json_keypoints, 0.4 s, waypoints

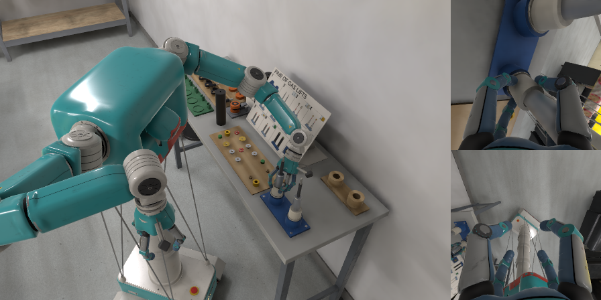R 308 -402 437, 0 0 -100, -100 8 0, 62, tips 0 -38 123, 38 0 123, 0 38 123, -38 0 123. L 488 157 76, -22 -50 -84, 42 -83 38, 41, tips 0 28 122, 27 0 123, 0 -27 123, -27 0 122. Base. Camera 592 -782 1120, -24 70 -67, 95 31 -1
{"right": {"points": [307.9, -401.6, 557.2, 349.3, -405.2, 437.3, 267.1, -398.2, 437.1], "thumb": [0.0, -38.0, 123.0], "index": [38.1, 0.0, 123.1], "middle": [0.0, 37.9, 123.1], "ring": [-38.3, 0.0, 123.3]}, "left": {"points": [514.6, 216.8, 176.7, 500.6, 131.6, 87.9, 475.3, 182.0, 64.6], "thumb": [0.0, 27.7, 122.5], "index": [26.8, 0.0, 122.8], "middle": [0.0, -26.8, 122.7], "ring": [-27.4, 0.0, 122.5]}, "base": [0.0, 0.0, 0.000]}

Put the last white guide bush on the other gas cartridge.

{"right": {"points": [308.2, -401.4, 556.6, 349.5, -405.0, 436.7, 267.6, -398.0, 436.5], "thumb": [0.0, -37.7, 123.0], "index": [38.6, 0.0, 123.0], "middle": [0.0, 38.6, 123.1], "ring": [-38.5, 0.0, 123.2]}, "left": {"points": [514.4, 216.8, 174.7, 497.5, 137.7, 83.1, 478.4, 175.8, 65.4], "thumb": [0.0, 15.3, 117.9], "index": [8.0, 0.0, 115.4], "middle": [0.0, -7.8, 115.2], "ring": [-9.4, 0.0, 115.4]}, "base": [0.0, 0.0, -0.001]}
